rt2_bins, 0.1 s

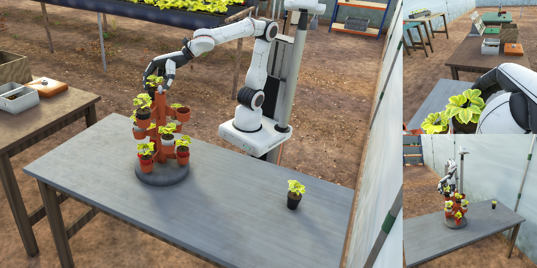R 626 -96 358, 58 17 -80, 28 -96 0, 50, tips 21 30 176, 34 101 178, 9 101 178, -14 61 79, -31 59 72. Base. Camera 1424 971 967, -61 -59 -53, -72 70 4

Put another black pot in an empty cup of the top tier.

0 128 128 125 128 128 128 190 128 128 128 128 128 128 128 128 128 128 128 128 128 128 128 128 128 128
